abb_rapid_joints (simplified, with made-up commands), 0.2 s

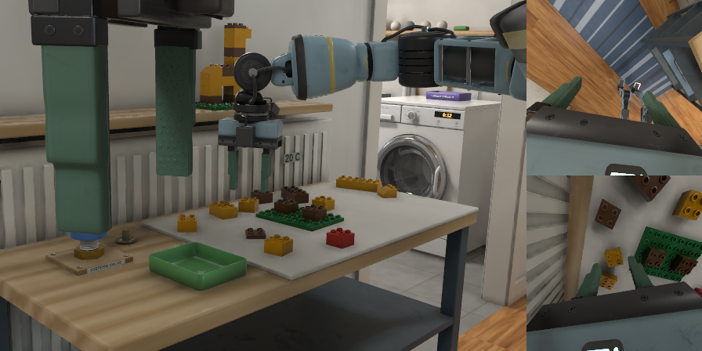R joints 127 63 -103 75 -86 83 -74, 558 -502 859, 1 0 -100, -100 7 -1, 48. L joints -5 127 49 107 120 -87 42, 464 316 1042, 0 0 -100, 0 -100 0, 110. Torso joints 354. Base. Camera 354 602 1103, 16 -97 -20, -99 -16 3
T_ROB_R: MoveAbsJ [127.2,62.8,-103.0,75.2,-85.5,83.3,-73.9], v10, fine, tool0;
T_ROB_R: g_MoveTo 48.2;
T_ROB_L: MoveAbsJ [-5.4,127.0,49.1,107.2,119.7,-87.2,42.2], v10, fine, tool0;
T_ROB_L: g_MoveTo 110.0;
Set_torso [353.9];
Set_base [0.0,0.0,0.0];

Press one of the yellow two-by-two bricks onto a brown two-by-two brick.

T_ROB_R: MoveAbsJ [127.3,62.9,-103.1,75.4,-85.6,83.2,-73.7], v10, fine, tool0;
Set_base [0.0,-0.2,0.0];
